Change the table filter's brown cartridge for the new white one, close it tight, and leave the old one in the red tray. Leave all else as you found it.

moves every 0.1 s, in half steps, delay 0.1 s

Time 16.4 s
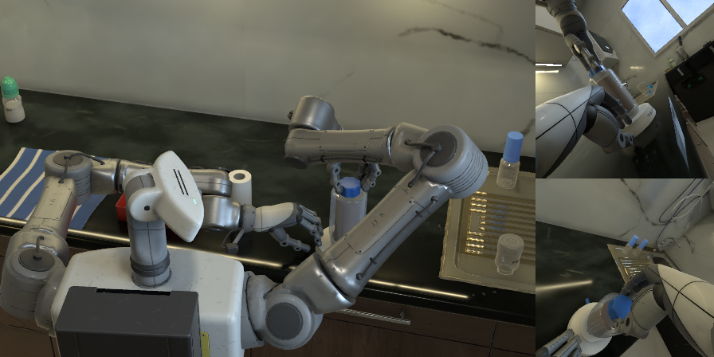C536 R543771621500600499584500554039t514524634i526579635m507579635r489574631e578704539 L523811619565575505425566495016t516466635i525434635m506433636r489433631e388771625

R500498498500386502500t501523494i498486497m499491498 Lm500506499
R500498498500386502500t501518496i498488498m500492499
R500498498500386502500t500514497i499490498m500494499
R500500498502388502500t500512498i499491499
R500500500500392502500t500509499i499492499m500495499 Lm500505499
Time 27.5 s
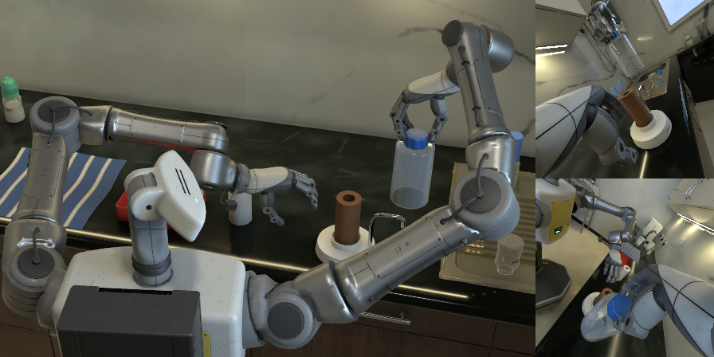C536 R577733611499600501405499532038t514525634i527580636m506579635r489573631e590716528 L514787618542590509415543470068t512491634i525407635m506407635r489406631e387733622

R529500490t505543482i495470490 L506466499490478524500
R509498494t505543482 L508468498490478524500
Rt505543482 L512470500490476524500
Rt505543482 L516472499491476526500
Rt505543482 L520474500490478524500
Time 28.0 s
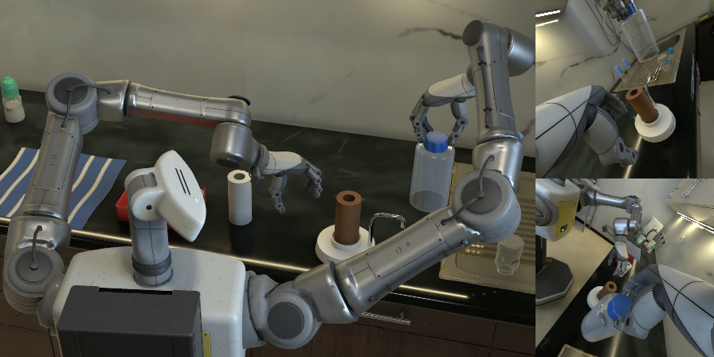C536 R585733609500600500405500532038t514525634i524580636m506579635r489572631e590716528 L515779618519598506417519448068t512491634i525407635m506407635r489406631e400717615

Rt505543482 L527476501492480522500
Rt505543482 L537476501493484518500
Rt505543482 L560478503496490511500
Rt504543482 L580480503
Rt504543482 L586488504
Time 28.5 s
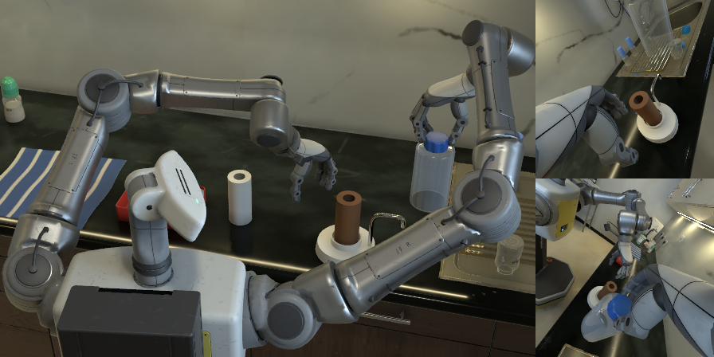C536 R585733609500600500405500532038t514525634i524580636m506579635r489572631e590716528 L525773619500600499425499434068t512491634i525407635m506407635r489406631e418713609

Rt504543482 L576494504
Rt504543482 L553498502
Rt504543482 L529498501
Rt504543482 L510498500
Rt504543482
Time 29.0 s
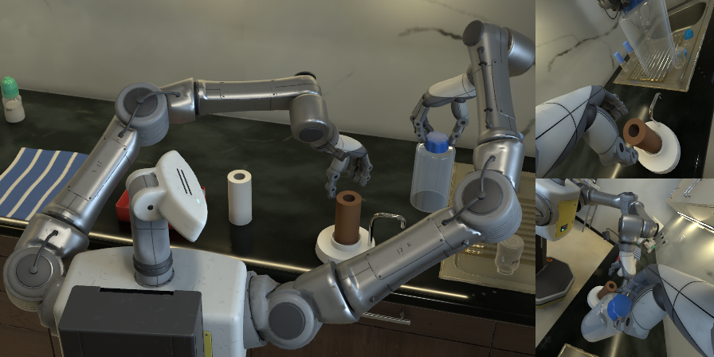C536 R585734609500600500405500532038t514525634i524580636m506579635r489572631e590716528 L542772620499600499425499434068t512491634i525407635m506407635r489406631e435717604

Rt504543482
Rt504543482
Rt503543482 L498500498
Rt503543482 L498510498
Rt503543482 L498522498t501496500i500503500m500502500r500502500
Rt503543482 L500538500t501494500i500505500m500505500r500505500
